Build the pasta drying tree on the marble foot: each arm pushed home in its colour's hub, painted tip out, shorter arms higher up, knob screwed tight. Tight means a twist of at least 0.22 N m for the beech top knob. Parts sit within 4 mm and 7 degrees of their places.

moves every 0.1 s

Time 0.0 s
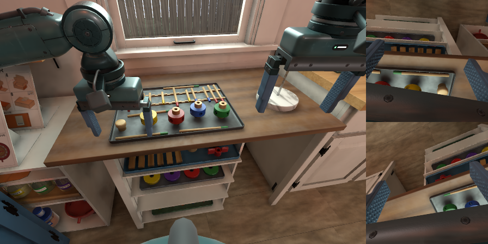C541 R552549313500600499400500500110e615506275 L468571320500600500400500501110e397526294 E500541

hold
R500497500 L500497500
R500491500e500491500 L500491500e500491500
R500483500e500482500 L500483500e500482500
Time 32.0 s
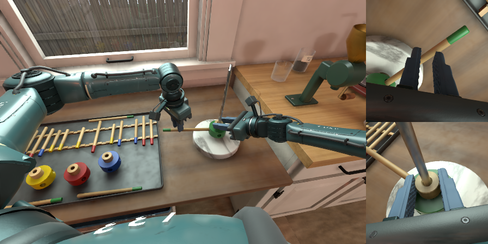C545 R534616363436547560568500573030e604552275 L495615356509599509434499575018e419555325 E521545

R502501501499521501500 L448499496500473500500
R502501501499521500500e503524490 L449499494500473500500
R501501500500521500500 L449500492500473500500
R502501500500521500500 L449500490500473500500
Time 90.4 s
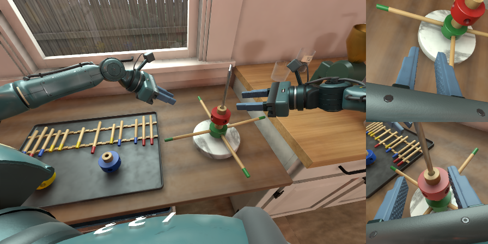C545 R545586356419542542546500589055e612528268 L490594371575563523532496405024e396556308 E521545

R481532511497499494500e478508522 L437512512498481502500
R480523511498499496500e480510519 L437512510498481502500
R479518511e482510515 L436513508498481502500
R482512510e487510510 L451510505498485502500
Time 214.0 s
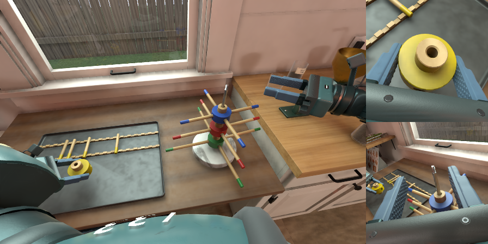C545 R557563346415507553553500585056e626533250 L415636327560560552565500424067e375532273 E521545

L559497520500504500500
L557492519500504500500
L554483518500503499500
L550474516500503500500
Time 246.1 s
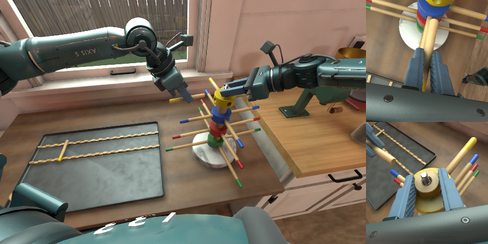C545 R534579363423550539545500589030e600521276 L508581353550585515529500404011e409540321 E521545

L516517505
L510511504
L505506501
hold
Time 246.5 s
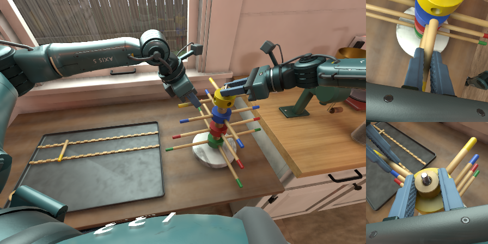C545 R534579363423550539545500589030e600521276 L514586355550585515528500404011e414542324 E521545

hold
hold
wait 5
L503500501
L507500503501501499500
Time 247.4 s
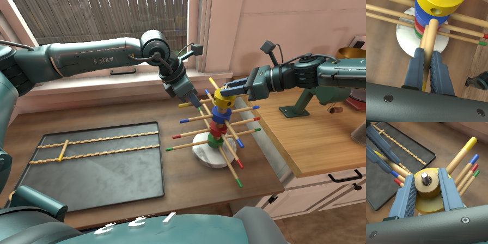C545 R534579363423550539545500589030e600521276 L514586355550585515529500404011e414542324 E521545

R500502500 L510500503
R500505500499499500500 L511500503
R498507499 L511499503500500499500
R495508499499499499500 L511499503500501498500
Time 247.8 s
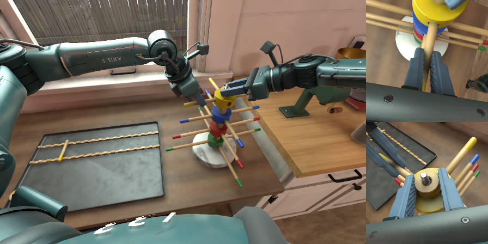C545 R534579363423550539545500589030e600522277 L518586356551585515528500404011e418542326 E521545

R494509498 L514498503
L518498504
R493509498 L519498504
R492509497498498500500 L517498503501501497500
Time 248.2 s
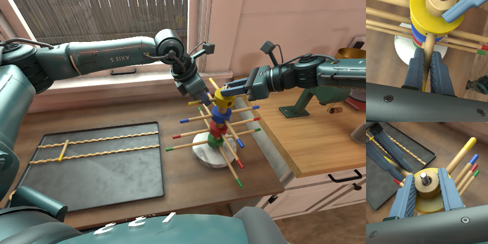C545 R534579363423550539545500589030e600522277 L522586358551585515527500404011e422543328 E521545

L513497502
R491509497 L513497502
hold
hold
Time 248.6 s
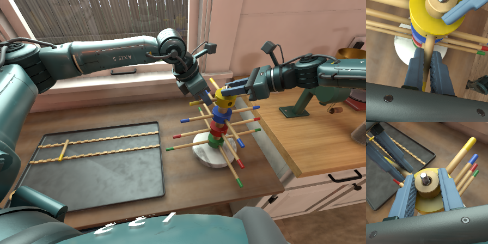C545 R535579363423550540546500589030e600522277 L523586358551585514527500404011e423543328 E521545

R494506498499499500500 L506499501501500498500
R497503499500499500500 L500500500500500500511
R499501500 L500500500
R500500500 L500499499
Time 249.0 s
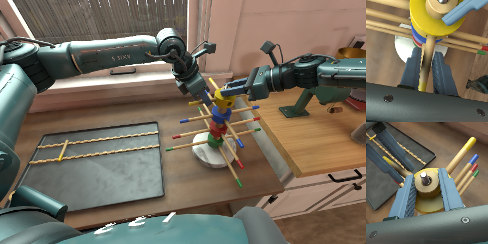C545 R534579363423550539545500589030e600522277 L522586357550585514528500404021e422542328 E521545

R500499500 L496491498
R500499500500501500500 L491482499500499500500
R500499500500505501500 L480478499500496500500
R501500500500509501500 L466480499500492500500
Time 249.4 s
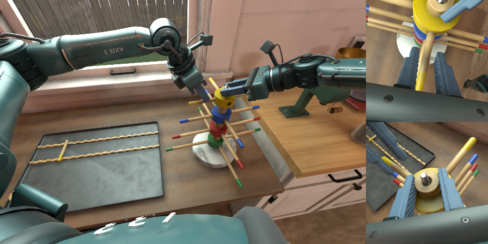C545 R534579363424550541548500588030e600521276 L518580357550585516530500405022e418540326 E521545

R501500501500514500500 L450489500500487499503
R501500501500518500500 L440501501500484500500e453497470
R501500501500521500500 L436511502500482500500
R501500501500521500500 L437517502500482500500
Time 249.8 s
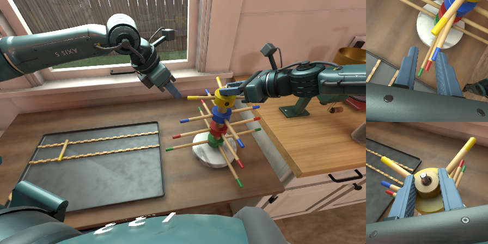C545 R534579363437550560569500573030e603517273 L493579357545585527551500414025e399539314 E521545

R501500501500521500500 L439524501500483500500
R501500501500521500500 L440528501500483500500
R502500501500521500500e491493504 L441529501499483500500
R502500501500521500500 L441529501499483500500
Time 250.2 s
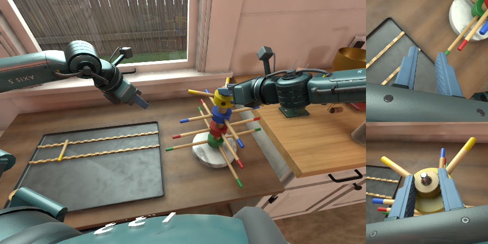C545 R535579364456550575586500551030e600513273 L470588358538585537570500428025e383541295 E521545

R501500501500520500500 L441529501500483501500
R502500501500520500500 L440530500500483501500
R502500500500521500500 L440529501500483500500
R502500500500521500500 L440529501500483500500
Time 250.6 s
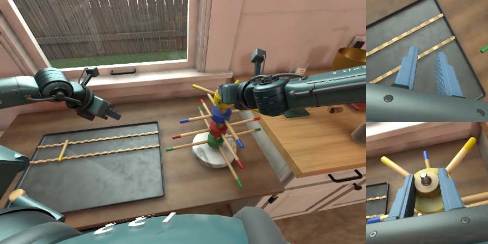C545 R535579364485550585598500517030e593511277 L440603358526585546587500451025e376539279 E521545

R502500500500521500500 L440530501500483500500e492497476
R502501500500521500500 L439530500500483500500e495499480
R502501500500521500500 L440529500501483501500
R501501500500521501500 L440529499500483501500
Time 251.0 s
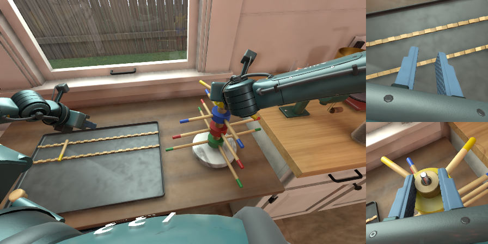C545 R536579364509550586599499490030e581510282 L417614359515585551596499472025e374538270 E521545

R501501500500521501500 L439530500500483500500
R501501499500519501500 L439529500500483500500
R501501499499516500500 L440529499500482500500
R501501500499511500500 L443527499500483501500
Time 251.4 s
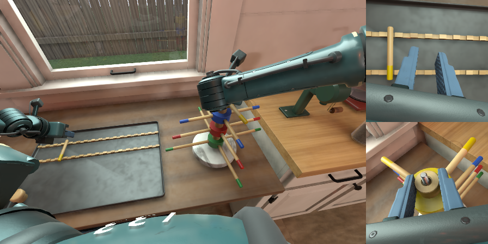C545 R537579364535550580592500460030e571513286 L390628359501585553600499498025e374538270 E521545

R500501500500505501500 L453522500500487501500
L466516500500490500500
L482508500
R500501500499500500500
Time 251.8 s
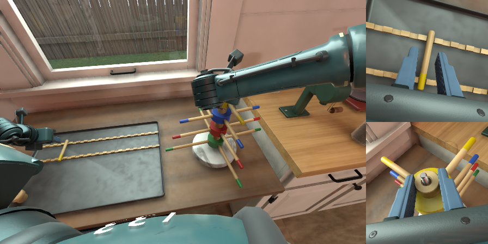C545 R537579364541550577588500453030e569514287 L372637359492585552599499517025e375539274 E521545

hold
hold
hold
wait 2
L501500501
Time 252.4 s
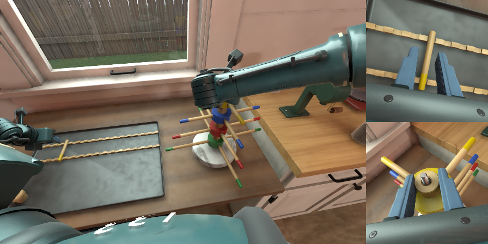C545 R537579364541550576588500453030e569514287 L371637359492585552599500517025e375539274 E521545

hold
hold
hold
R500501500500500500516 L502510501
L504521502
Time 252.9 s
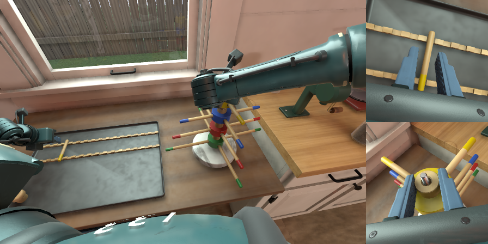C545 R537579364541550576588500453030e569514287 L371637359491585552599500517025e375539276 E521545

L504528502
L504528502
L503523501
L501517500
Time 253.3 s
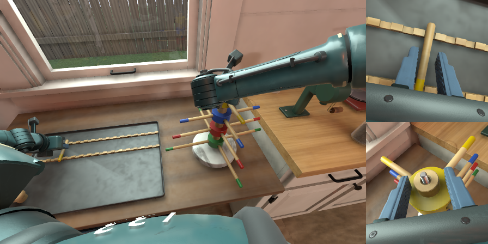C545 R537579364541550576588500453046e569514287 L374650360492585552599500516025e378544284 E521545

L500510500
L499504500500500501500
hold
L500500500
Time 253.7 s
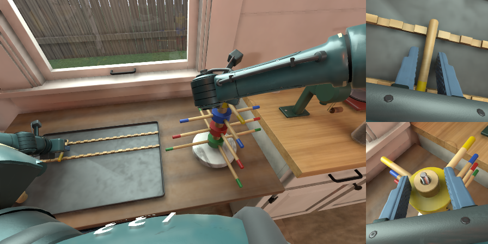C545 R537579364541550576588500453046e569514287 L373653360491585552599500516025e379545287 E521545

hold
L501500500500500500475
hold
hold
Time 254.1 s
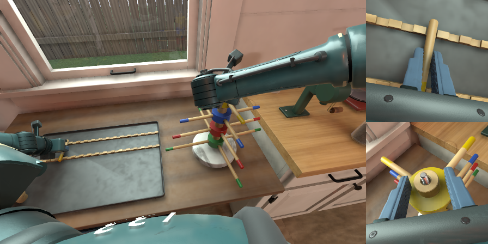C545 R537579364541550576588500453046e569514287 L374653360491585552599500516011e379545287 E521545

hold
hold
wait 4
R499500500500496500500 L499490500
R499500500500491500500 L502478500500501500500
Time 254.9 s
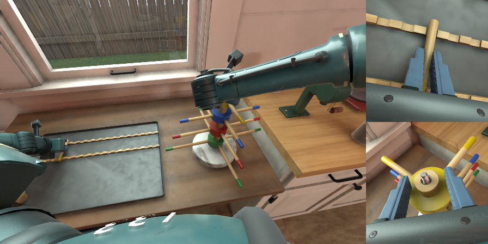C545 R537579364540550577589500454046e570514286 L373652360491585552599500516011e378544285 E521545

R500499500500485500500 L513466499500505499500
R500499501500481500500 L527459499500509499500
R499500501500479500500 L543461499500514500500
R498500500500479500500 L554466499500517500500
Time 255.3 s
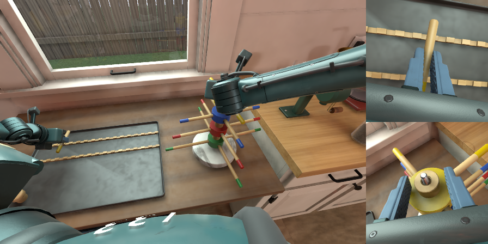C545 R536579364521550584597500476046e580511283 L381637360496585553600500507011e375539274 E521545

R498500500500479500500 L559469499500518500500
R499500500500479500500 L560469499500519500500
R499500500500479500500 L560469498500519500500
R498500500500479500500 L560469498500519499500
